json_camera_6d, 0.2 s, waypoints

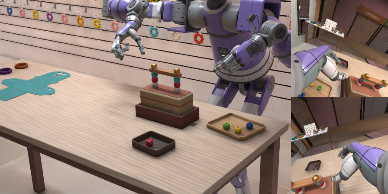R -52 -163 1822, 35 88 -33, -90 22 -37, 70, tips 15 4 124, 24 89 125, 6 89 125, -10 40 65. L 246 -103 1631, -75 47 46, 30 -36 88, 22, tips 15 -21 124, 15 -73 125, 6 -43 74, -10 -40 66. Base. Camera 736, -5 -93 -36
{"right": {"position": [-0.052, -0.163, 1.822], "rotation": [0.249, -0.428, -0.869, -0.905, 0.217, -0.366], "gripper": 0.070, "thumb": [0.015, 0.004, 0.124], "index": [0.024, 0.089, 0.125], "middle": [0.006, 0.089, 0.125], "ring": [-0.010, 0.040, 0.065]}, "left": {"position": [0.246, -0.103, 1.631], "rotation": [-0.583, -0.802, -0.129, 0.304, -0.362, 0.881], "gripper": 0.022, "thumb": [0.015, -0.021, 0.124], "index": [0.015, -0.073, 0.125], "middle": [0.006, -0.043, 0.074], "ring": [-0.010, -0.040, 0.066]}, "base": [0.000, 0.000, 0.000]}

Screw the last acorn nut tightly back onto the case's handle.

{"right": {"position": [-0.080, -0.169, 1.844], "rotation": [0.227, -0.548, -0.805, -0.894, 0.211, -0.396], "gripper": 0.070, "thumb": [0.014, 0.004, 0.124], "index": [0.024, 0.089, 0.125], "middle": [0.006, 0.089, 0.125], "ring": [-0.010, 0.040, 0.066]}, "left": {"position": [0.246, -0.103, 1.631], "rotation": [-0.584, -0.801, -0.129, 0.303, -0.363, 0.881], "gripper": 0.022, "thumb": [0.015, -0.022, 0.124], "index": [0.015, -0.072, 0.125], "middle": [0.006, -0.044, 0.074], "ring": [-0.010, -0.040, 0.065]}, "base": [0.000, 0.000, 0.000]}
